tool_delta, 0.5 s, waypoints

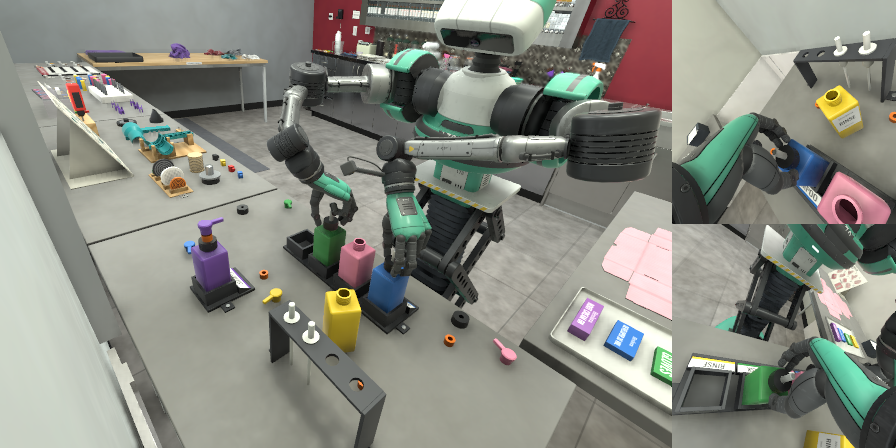R 20 410 668, 0 100 0, 95 0 31, 43, tips 15 17 124, 24 76 125, 6 76 125, -10 41 66, -21 39 59. L 148 412 526, 0 100 -1, -26 1 97, 42, tips 15 -18 124, 24 -76 125, 6 -76 126, -10 -40 66, -21 -39 59. Base. Camera 561, 4 53 84, 100 -8 0

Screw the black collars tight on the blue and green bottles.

R498500499500500504476t500513500i500488500m500487500r500500500l500500500 L499499500500500504476t500488500i500513500m500514500r500500500l500500500
